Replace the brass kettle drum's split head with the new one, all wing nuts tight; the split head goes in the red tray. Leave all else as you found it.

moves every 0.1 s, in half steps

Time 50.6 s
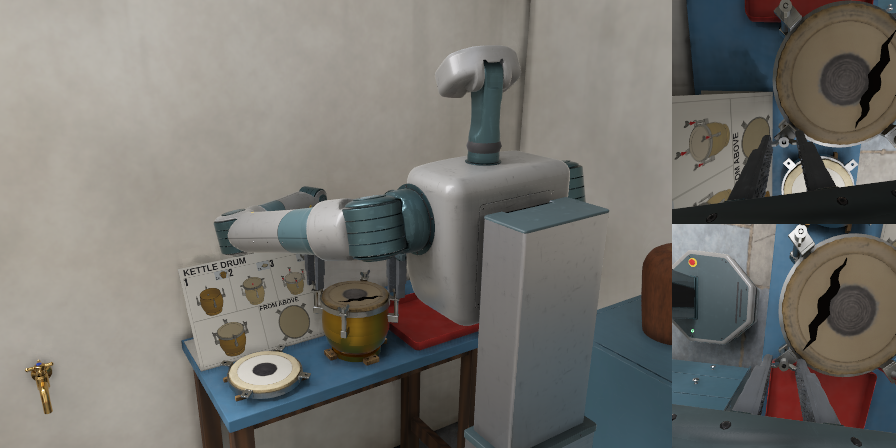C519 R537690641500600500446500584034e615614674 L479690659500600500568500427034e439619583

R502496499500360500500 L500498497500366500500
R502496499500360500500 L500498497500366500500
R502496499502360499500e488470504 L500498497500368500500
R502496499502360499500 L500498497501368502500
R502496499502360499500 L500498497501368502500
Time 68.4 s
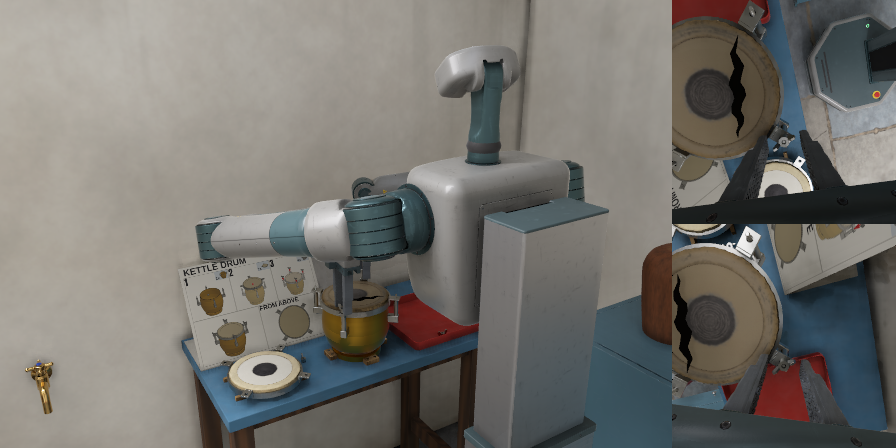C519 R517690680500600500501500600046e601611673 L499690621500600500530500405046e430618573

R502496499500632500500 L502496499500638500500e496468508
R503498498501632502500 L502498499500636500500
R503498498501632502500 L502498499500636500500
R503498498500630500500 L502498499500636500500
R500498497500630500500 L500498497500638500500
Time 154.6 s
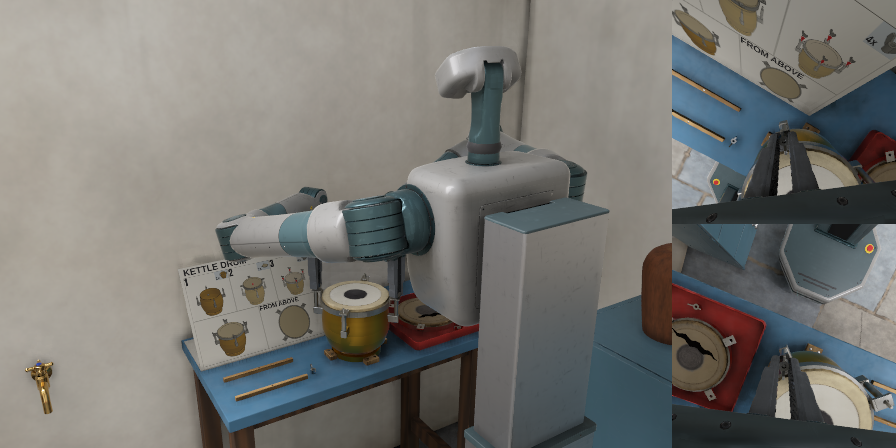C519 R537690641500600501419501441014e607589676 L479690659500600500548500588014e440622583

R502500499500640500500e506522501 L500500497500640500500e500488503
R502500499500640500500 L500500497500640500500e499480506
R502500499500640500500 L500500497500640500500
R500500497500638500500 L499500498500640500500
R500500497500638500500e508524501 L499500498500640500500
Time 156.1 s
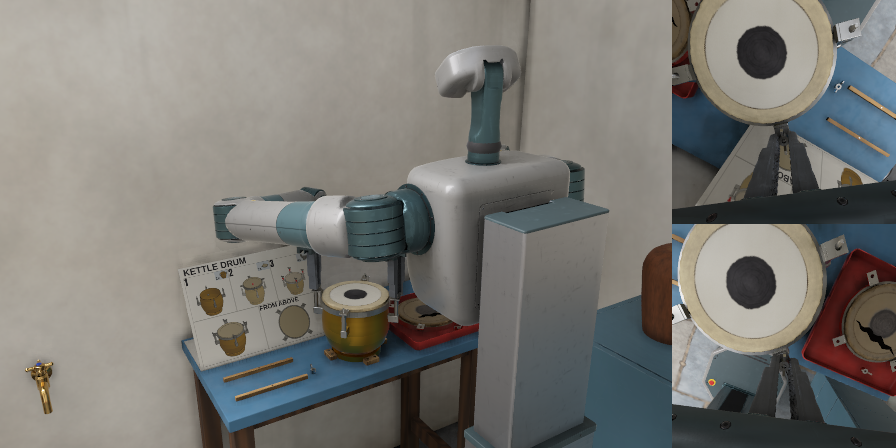C519 R537690641500600499580500561014e612604676 L479690659500600500452500412014e438611585

R500500497500638500500 L502500499500640500500
R500500497500632500500 L502500499500632500500
R500500497500594500500 L502500499500594500500
R500500497500550500500 L500500497500550500500
hold
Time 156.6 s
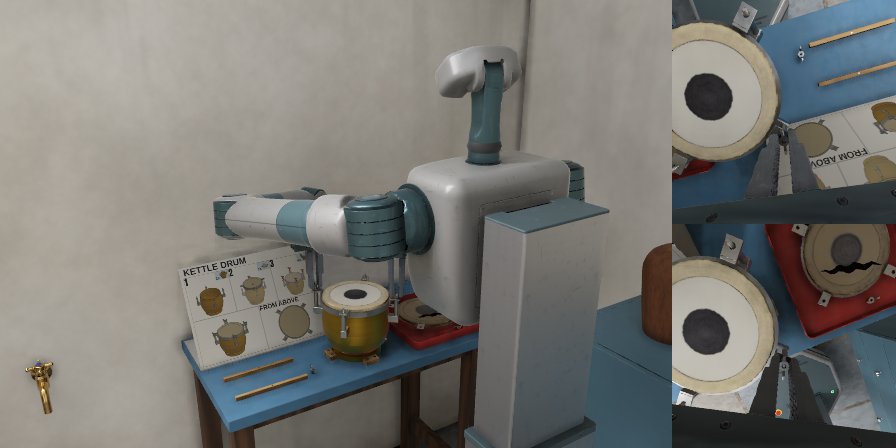C519 R537690641500600499600500493014e614608675 L479690659500600500406500466014e438609585

L500500497
hold
hold
R500500497500470500532e496490501 L500500497500474500532
R500500497500438500500 L500500497500446500500
R500498497500402500500 L500500497500408500500
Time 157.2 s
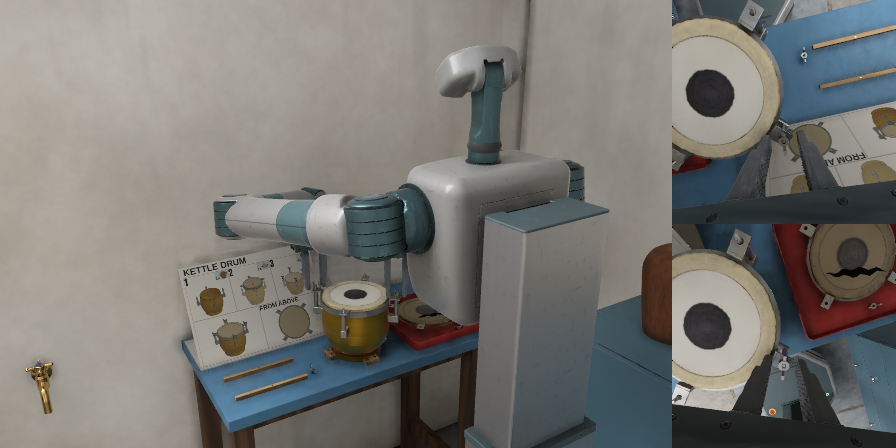C519 R537691641500600499600500507046e613607675 L479690659500600500410500455046e438609585

R500496500500380500500e492474503 L502496499500382500500
R502498499500366500500 L502496499500366500500
R502498499500362500500 L502496499500362500500
R500498497500360500500e491478502 L500498497500360500500
R500498497500360500500 L502500496500360500500
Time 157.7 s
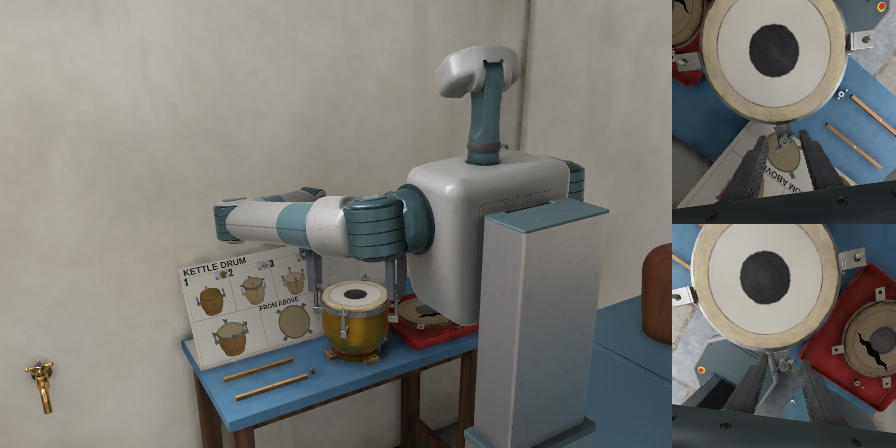C519 R537691641501600499552500586046e611602676 L479690659500600500484500401046e438612585

R500498497500360500500e491476502 L502500496500360500500
R500498497498360501500 L500498497501360502500
R502498499498360501500e493476501 L500498497501360502500
R502496499500360500500 L502498499501360502500
R502498499500360500500 L502498499500360500500
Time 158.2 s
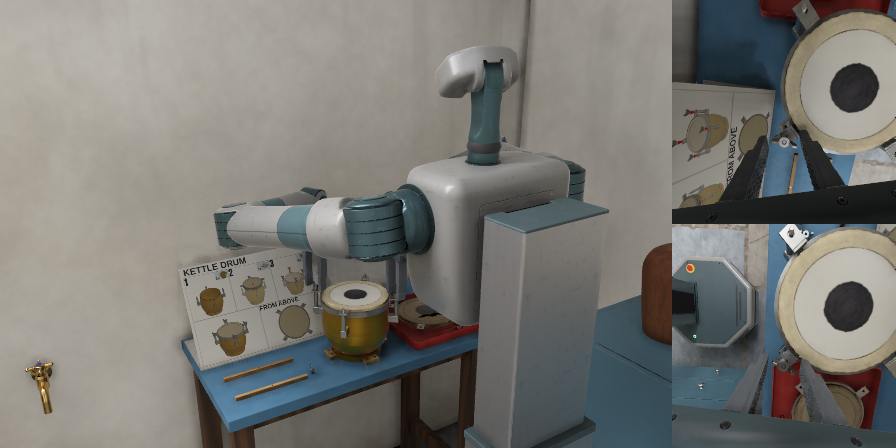C519 R537691641500600500452501587046e610597676 L479690659500600500577500437046e439615584

R500498497500360500500e490478500 L500498497500360500500
R502498499500360500500 L500498497500360500500e504512499
R500498497500360500500 L500500497501360502500
R502496499500360500500 L500498497501360502500
R500498497500360500500 L502500496501360502500
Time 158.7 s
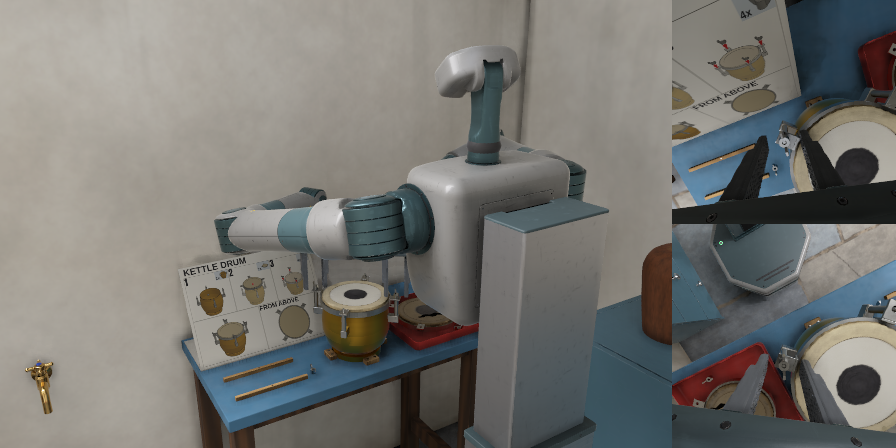C519 R537690641500600500400500502046e608592676 L479690659500600500594500535046e439618584

R502498499500360500500e494482499 L502498499501360502500
R502498499500360500500 L502498499500360500500
R500498500500360500500 L502498499500360500500
R500498497500360500500e488478497 L500500497500360500500
R500498497500360500500 L500498497501360502500
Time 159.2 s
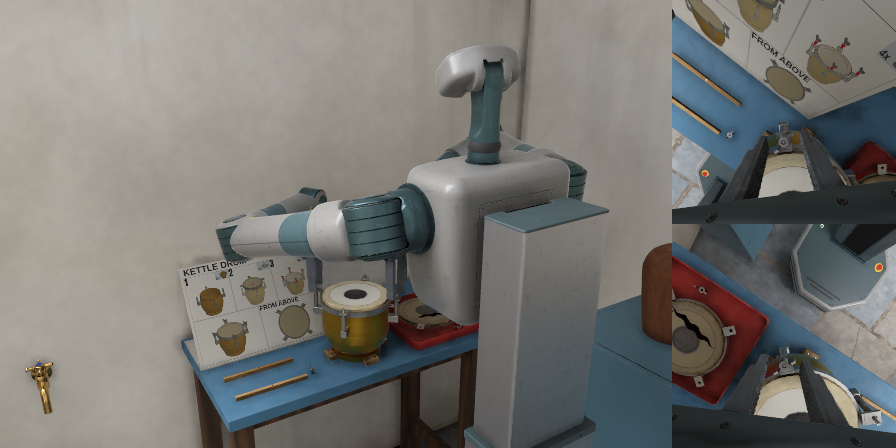C519 R537690642500600500448500414046e607588676 L479690659500600500516500599046e440623583

R500498497500368500500 L500498497501368502500
R500498497500408500500 L502498496500408500500
R500498497500452500500 L502498496500452500500
hold
R502498499 L502498499
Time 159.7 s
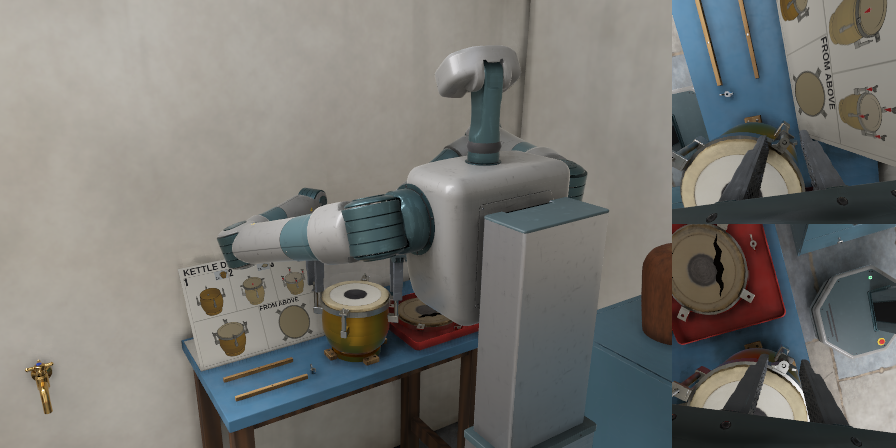C519 R537690641500600500508500400046e605585675 L479691659500600500456500590046e441626583

hold
hold
hold
R500498497501530502481 L500498497500524500481
R500498497503562500500 L500498497500554500500
R502500499500598500500e500512500 L500498497500590500500
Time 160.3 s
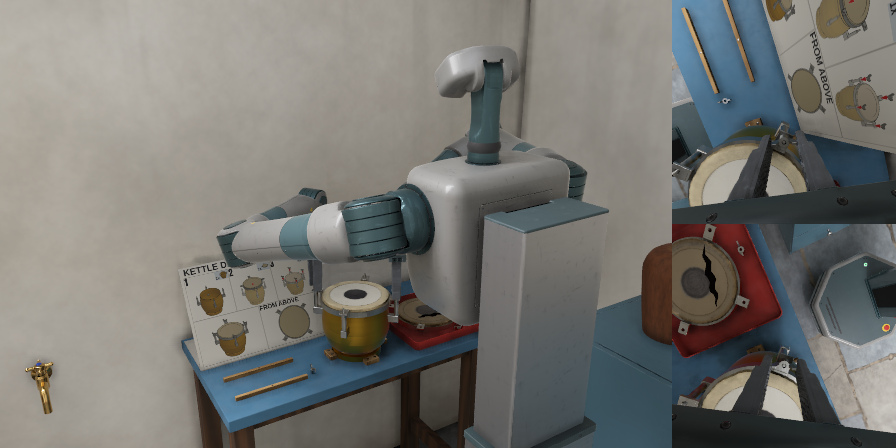C519 R537690641500600501486501401035e606586675 L479691659500600500473500596035e441625583

R502500499500620500500 L500498497500616500500
R502500499500634500500 L500498497500632500500
R502500499500638500500 L500498497500638500490
R502500499500640500490e503522500 L500498497500640500500
R500500497500640500500 L502498499500640500500
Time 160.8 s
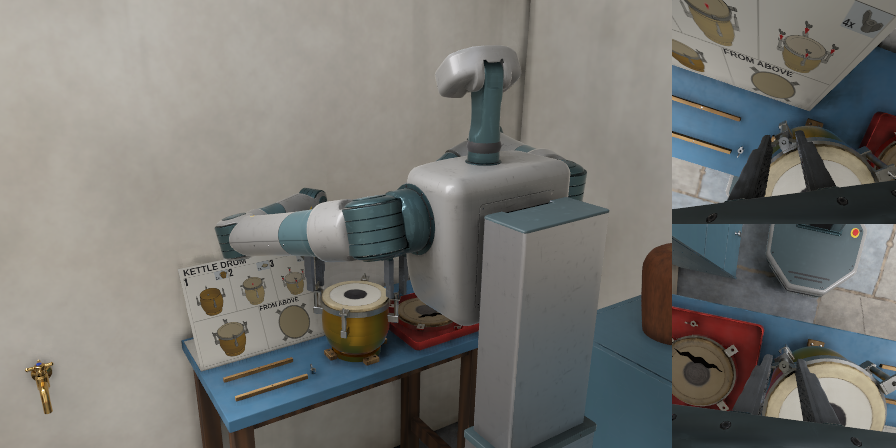C519 R537690642500600501410500457034e607590676 L479691659500600500565500576035e440621583

R500500497500640500500 L502498499500640500500
R500500497500640500500 L502498499500640500500
R500500497500640500500e506522501 L502498499500640500500
R500500497500640500500 L502498499500640500500
R500500497500640500500 L502498499500640500500
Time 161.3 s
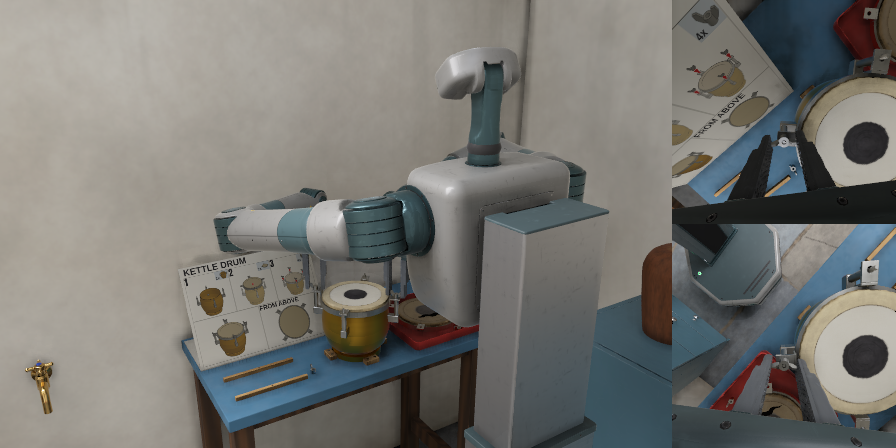C519 R537690641501600500418500557034e609594676 L479691659500600500598500482035e439617584

R500500497500640500500 L502498499500640500500
R500500497500640500500e504522499 L502498499500640500500
R500500497500640500500 L502498499500642500500
R500500497500640500500 L502498499500642500500
R500500497500642500500e510524500 L502498499500640500500
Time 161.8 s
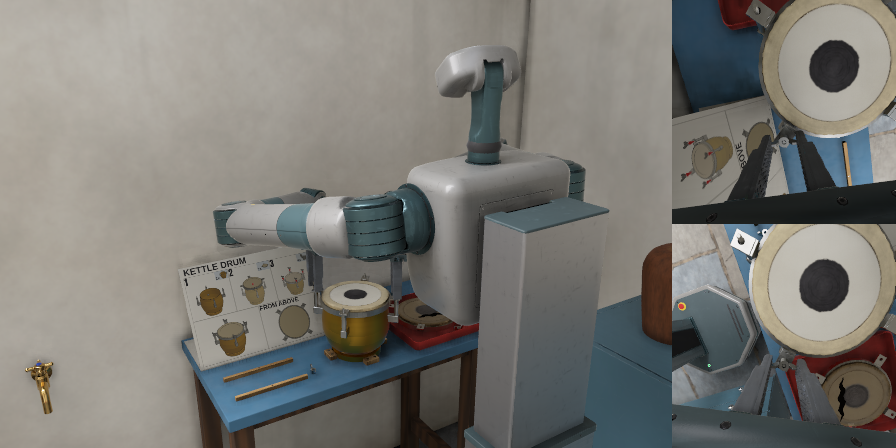C519 R537690641501600499508500600034e610599676 L479691659500600500533500406035e438613584

R500500497501640502500 L502498499500640500500
R500500497501640502500 L502498499500640500500
R499500498501640502500e509528498 L502498499500640500500
R499500498500640500500 L502498499500640500500
R499500498500640500500 L502498499500640500500
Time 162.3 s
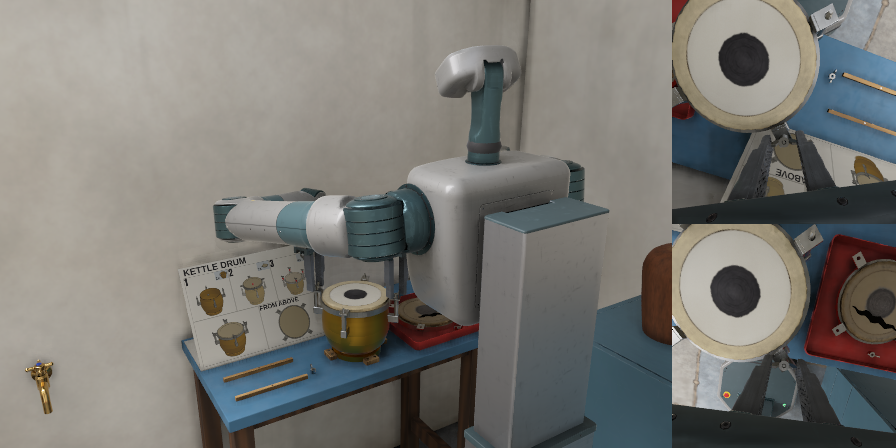C519 R537690641500600499590500543034e613604676 L479691659500600500435500424035e438610585

R499500498500632500500e506524498 L502498499500632500500
R499500498500594500500 L502498499500594500500
R499500498500550500500 L500498497500550500500
hold
hold
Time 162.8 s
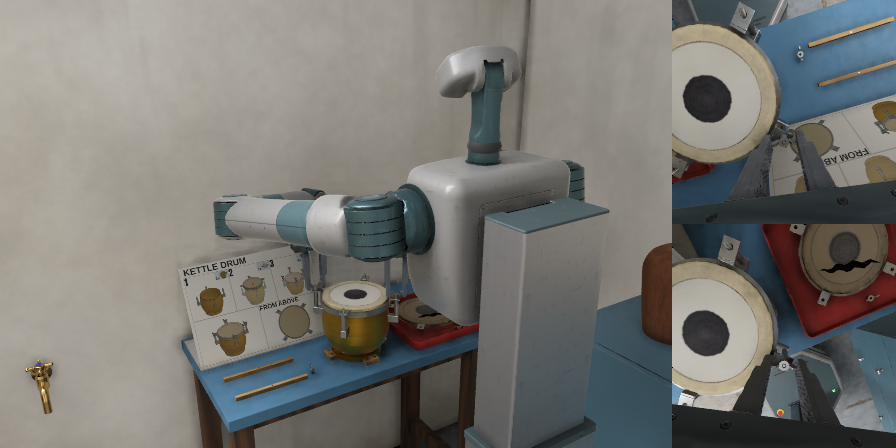C519 R537690641500600499600500492034e614607675 L479691659500600500406500466035e438609585

hold
hold
R500498497500500500500
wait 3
R500500497500482500512 L500498497500484500512
R499500498500462500500 L500498497500462500500
R499500498500424500500 L500498497500426500500
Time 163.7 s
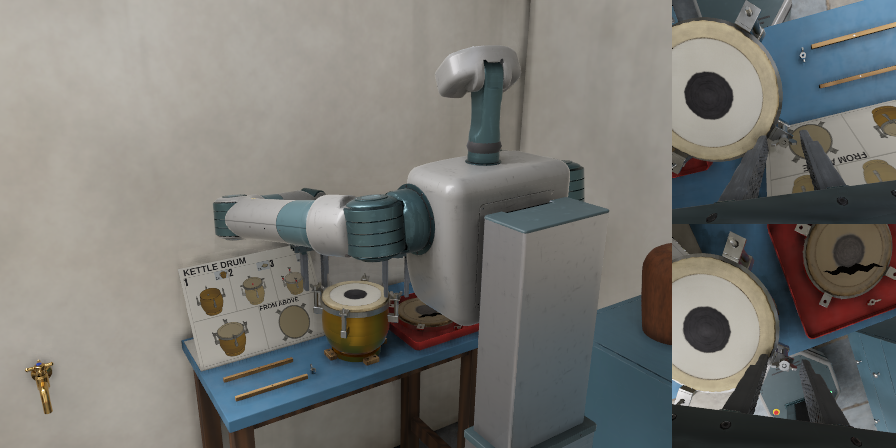C519 R537691641500600499600500501046e613607675 L479691659500600500409500459047e438609585

R500498497501394502500e494480502 L500498497500394500500
R503498498501372502500 L500498497500372500500
R503498498500364500500 L500498497500364500500
R502498499500362500500e491476502 L502498499500360500500
R500498497500362500500 L502498499500360500500
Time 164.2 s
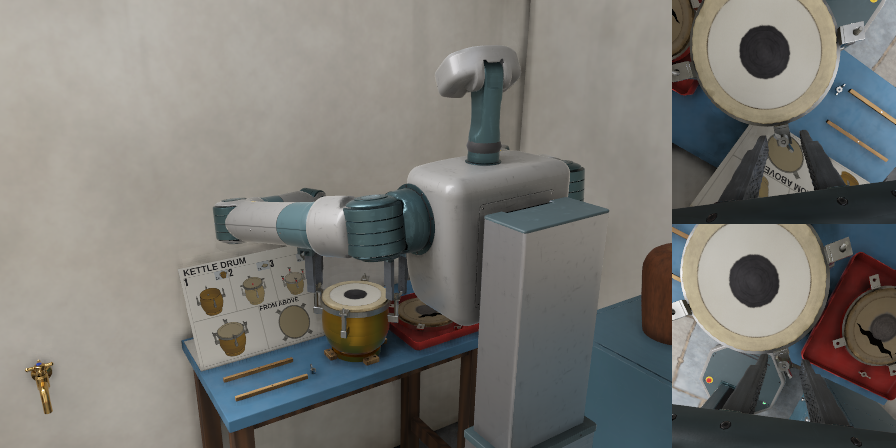C519 R537691641500600499562500578046e612603676 L479691659500600500475500403047e438612585

R500498497500362500500 L502498499500360500500
R500498497500362500500e487480500 L502498499501362502500
R500498497500362500500 L500498497501362502500
R502498499500362500500e490478500 L500498497500362500500
R502498499500362500500 L500498497500360500500
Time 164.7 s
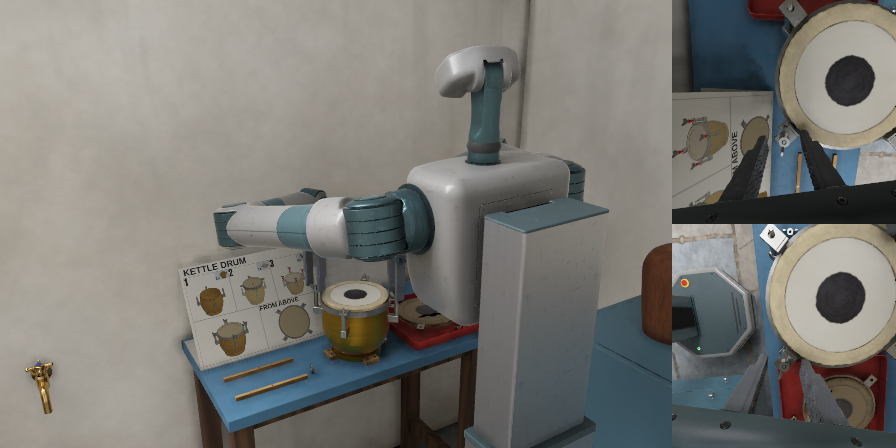C519 R537690641501600500465500594046e610598676 L479691659500600500571500429047e439615584

R502498499500362500500e490476500 L502498499500360500500e506514501
R502498499500360500500 L502498499501362502500
R502498499500360500500 L502496499501362502500
R500500497500362500500e490482500 L500498497500362500500
R499498498500362500500 L500498497500360500500
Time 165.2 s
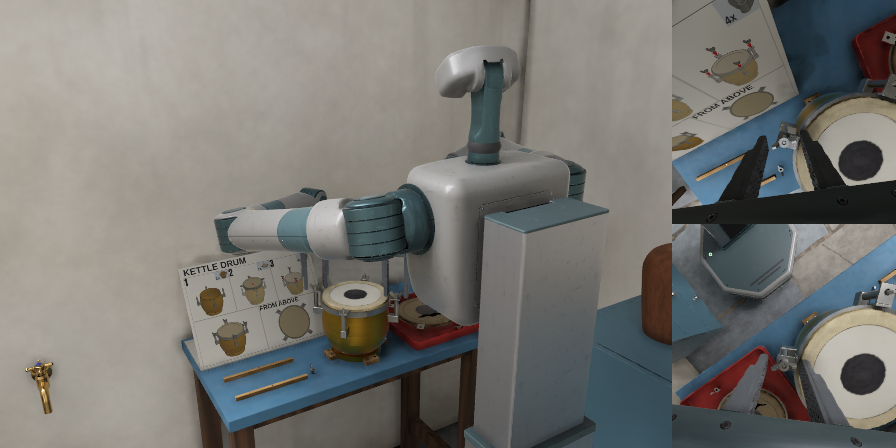C519 R537691641500600500402500517046e608593676 L479691659500600500597500525047e439618584

R499498498500362500500 L500498497500360500500
R500498497500362500500 L502498499501362502500
R502498499500362500500e490482497 L502498499501362502500
R502498499500362500500 L502498499500362500500
R502498499502362499500e485476497 L500498497500360500500
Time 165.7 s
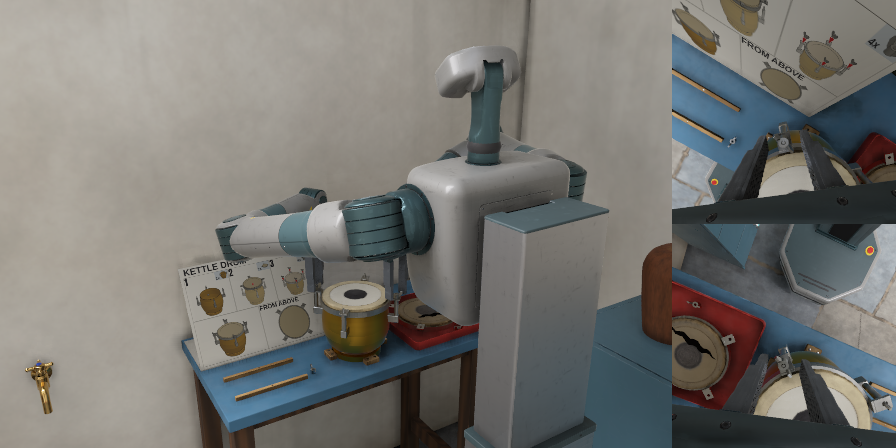C519 R537691642500600500435500424046e607589676 L479691659500600500528500596047e440623583

R500498497500368500500 L500498497500368500500
R500498497500406500500 L500498497500406500500
hold
hold
hold
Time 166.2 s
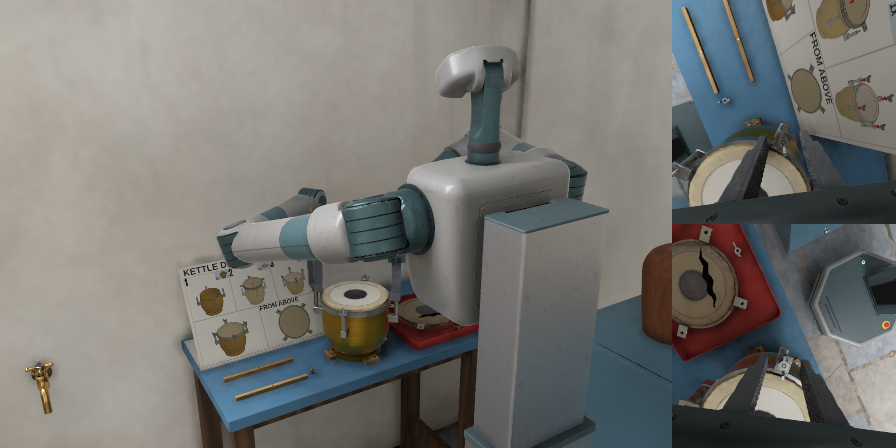C519 R537691641500600500490500400046e606586675 L479690659501600500467500594047e441625583

hold
R500498497500516500460 L500498497500516500460
R500498497500536500460 L500498497500536500460
R502498499500572500460 L500498497500572500468
R502498499500604500486e503516500 L500498500500602500500
